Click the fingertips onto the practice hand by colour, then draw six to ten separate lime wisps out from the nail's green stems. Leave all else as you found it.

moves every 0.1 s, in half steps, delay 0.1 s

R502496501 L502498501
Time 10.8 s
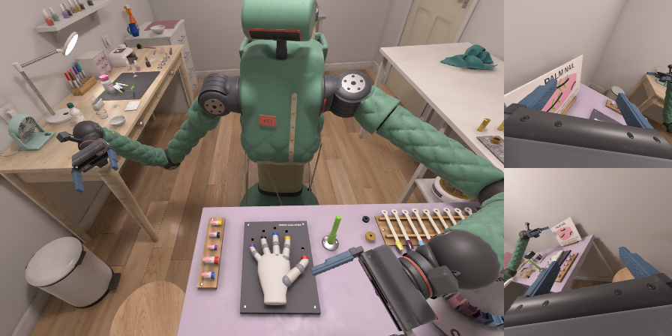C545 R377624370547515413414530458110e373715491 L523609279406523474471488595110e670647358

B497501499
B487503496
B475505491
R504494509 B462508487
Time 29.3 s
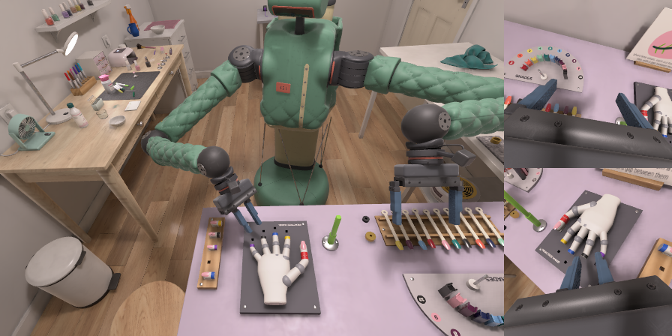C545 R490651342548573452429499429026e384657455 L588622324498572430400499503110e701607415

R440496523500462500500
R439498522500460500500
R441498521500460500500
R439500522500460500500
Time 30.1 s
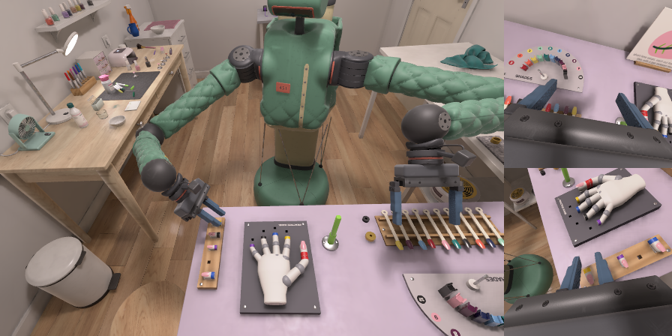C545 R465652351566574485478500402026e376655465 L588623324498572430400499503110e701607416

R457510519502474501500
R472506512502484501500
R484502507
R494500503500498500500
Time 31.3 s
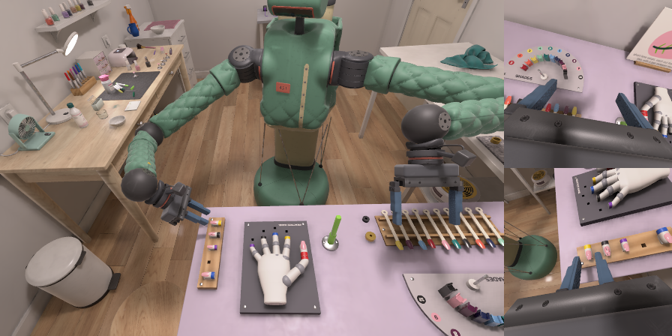C545 R455655354568574499498500400026e375655466 L588623324498572430400499503110e701607416

R525528501498500499500
R528532500
R520524502
R512514503
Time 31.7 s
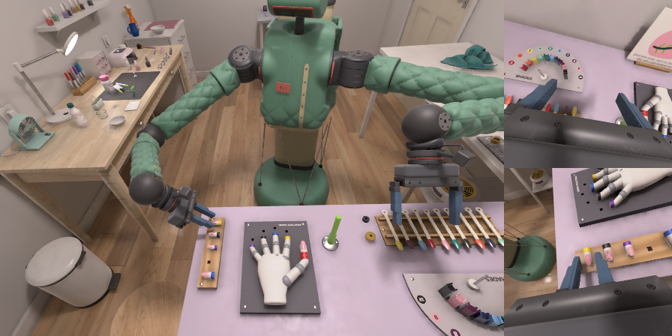C545 R459660354568573498498500400026e376658466 L588623324498572430400499503110e701607416

R503506502
hold
R499498502500500500474
hold
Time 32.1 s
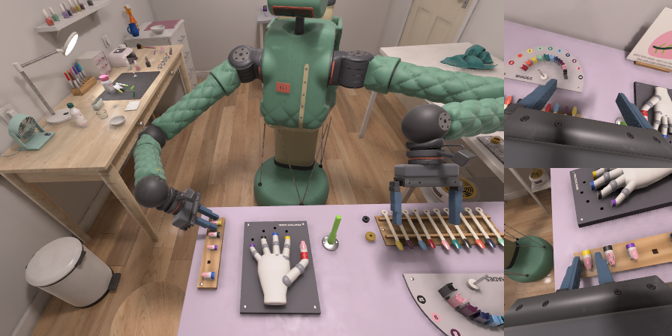C545 R461662354568573498498500400026e376659466 L588623324498572430400499503110e701607416

hold
hold
hold
R498492503
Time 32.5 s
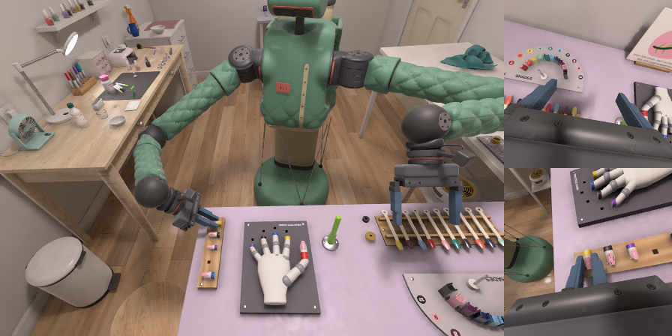C545 R461662354568573499498500400015e377659466 L588623324498572430400499503110e701607416

R498484503
R499474502
R500468500500502500500
R503456499498514499500
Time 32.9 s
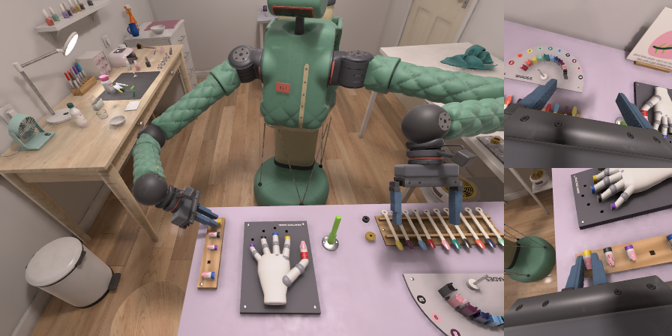C545 R461659354568573498498500400015e376658466 L588623324498572430400499503110e701607416

R508446498499528497500
R517450498500536500500
R529462498500540500500
R543476497498540499500
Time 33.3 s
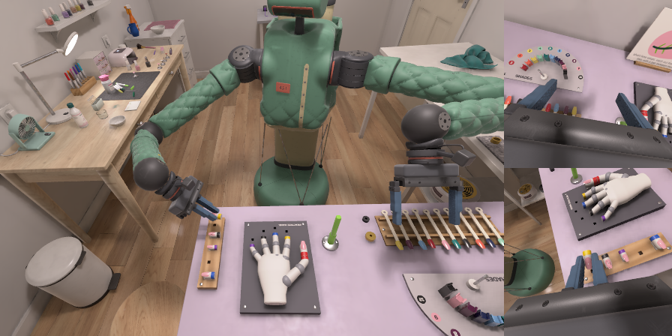C545 R464650353566573485478500402015e374655467 L588622324498572430400499503110e701607416

R552488498498538499500
R560494500500540500500
R560498500500540500500
R560496500498538499500
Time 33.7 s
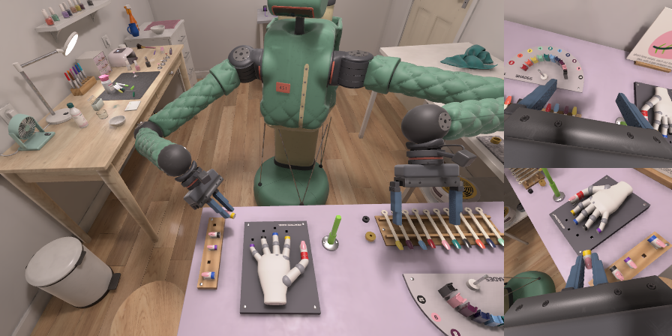C545 R475648352559573467451500413015e374654467 L588623324498572430400499503110e701607416

R560498500498538499500
R562498501498540499500
R560498500500538500500
R557498501500538500500
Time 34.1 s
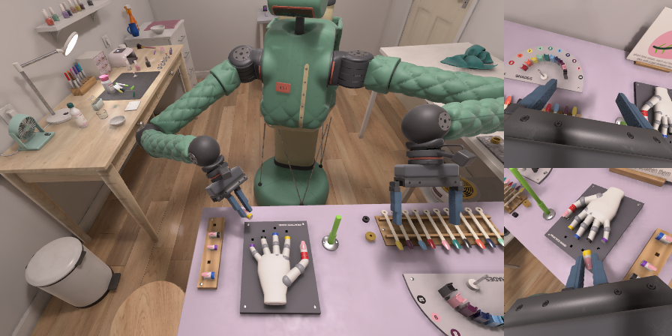C545 R488648352548573451429499429015e377654462 L588623324498572430400499503110e701607415

R559498502500540500500
R558498504500540500500
R561498503500540500500
R559498502498538499500
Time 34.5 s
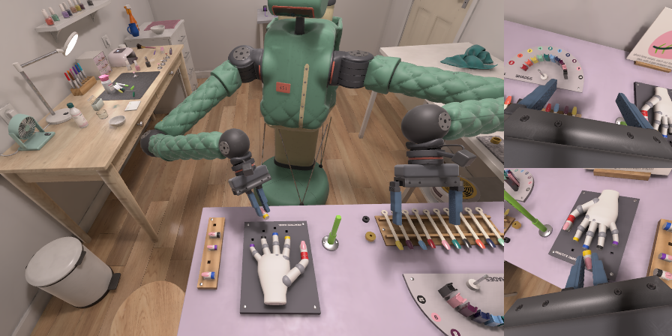C545 R500648352533573440412499452015e385655453 L588623324498572430400499503110e700607415

R556498503498538499500
R552502502500538500500
R548508498500538500500
R534524490500538500500
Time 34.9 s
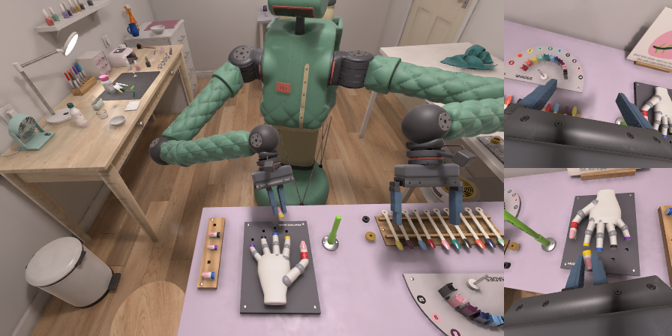C545 R513650351513573432402500481015e401657438 L588623324498572430400499503110e700607415

R518534485500534500500
R505532484500526500500
R497524489500518500500
R496512495
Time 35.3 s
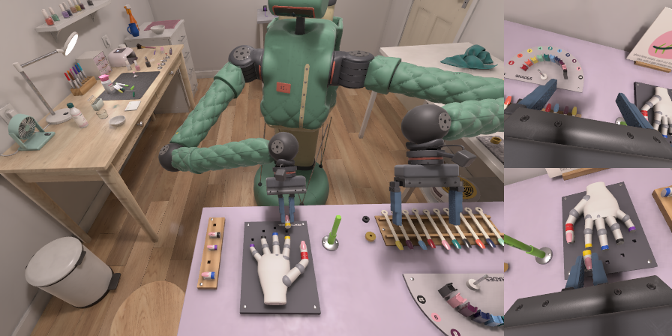C545 R515656348499573431400500501015e409661434 L588623324498572430400499503110e700607415

R497504498
R500500500
R500500500
hold
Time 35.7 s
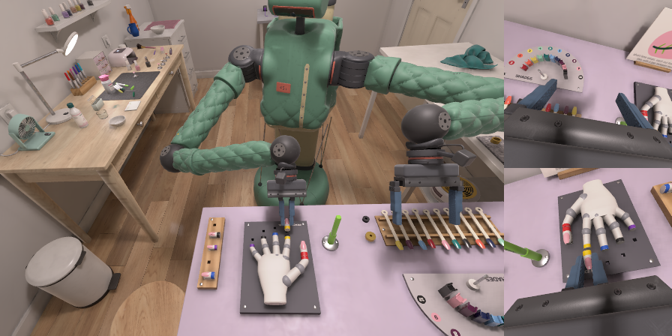C545 R515657347499573431400500501015e409661434 L588622324498572430400499503110e700607415

hold
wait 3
R497500494
R496502486503502499500
R496502486
